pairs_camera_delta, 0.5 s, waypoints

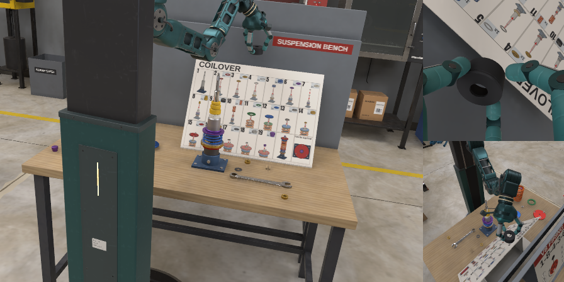R 182 -387 1687, 9 79 61, -100 9 3, 49, tips 0 -37 153, 21 12 149, -33 19 153. Base. Camera 692, 9 -92 -37

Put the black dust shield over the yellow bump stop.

position x=-76 y=+8 z=+1 rotation rx=+1.1 ry=-2.6 rz=+0.5 grip=-15 thumb thumb_x=+0 thumb_y=+10 thumb_z=-2 index index_x=+0 index_y=+0 index_z=+0 middle middle_x=+13 middle_y=-7 middle_z=-3 | base forward=+0 left=+0 turn_left=+0.0
